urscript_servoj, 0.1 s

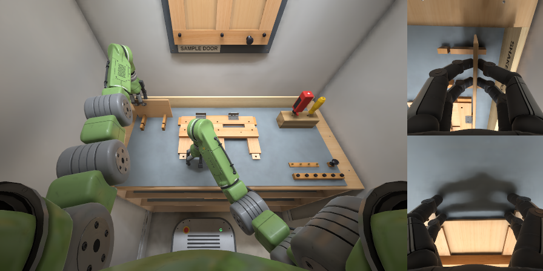R joints -32 -10 47 78 114 155 56, 416 11 28, 0 0 -100, 0 100 0, 106, tips 18 -61 147, 18 61 147, -18 61 147, -18 -61 147. L joints 12 68 6 23 140 119 -52, 705 332 134, 0 0 -100, 100 0 0, 0, tips 18 8 145, 18 -8 146, -18 -8 146, -18 8 146. Torso joints 724. Base. Head 0 56. Camera 106 1 708, 56 0 -83, 0 -100 0
servoj([-0.5578, -0.1776, 0.8279, 1.3652, 1.9917, 2.6977, 0.9780]) # right
rq_move(41) # right
set_thumb([0.018, -0.061, 0.147]) # right
set_index([0.018, 0.061, 0.147]) # right
set_middle([-0.018, 0.061, 0.147]) # right
set_ring([-0.018, -0.061, 0.147]) # right
servoj([0.2112, 1.1948, 0.1016, 0.3948, 2.4349, 2.0789, -0.9158]) # left
rq_move(255) # left
set_thumb([0.018, 0.008, 0.145]) # left
set_index([0.018, -0.008, 0.146]) # left
set_middle([-0.018, -0.008, 0.146]) # left
set_ring([-0.018, 0.008, 0.146]) # left
set_torso([0.724])
set_base([0.000, 0.000, 0.0000])
set_head([-0.0016, 0.9775])

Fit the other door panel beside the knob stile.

servoj([-0.5509, -0.1588, 0.8176, 1.3560, 1.9979, 2.6894, 0.9782]) # right
servoj([0.2108, 1.1953, 0.1010, 0.3949, 2.4344, 2.0779, -0.9141]) # left
set_thumb([0.018, -0.014, 0.132]) # left
set_index([0.018, 0.023, 0.125]) # left
set_middle([-0.018, 0.027, 0.124]) # left
set_ring([-0.018, -0.026, 0.124]) # left
set_base([0.000, 0.000, -0.0003])
